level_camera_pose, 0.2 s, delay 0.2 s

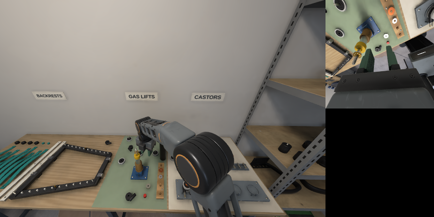R -90 517 422, 0 100 1, 92 0 -40, 33. Base. Camera 766, 0 49 87, 100 0 0
R477629355500600501592500460033 B500500500

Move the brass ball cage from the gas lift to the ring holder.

R462622360500600501592501460033
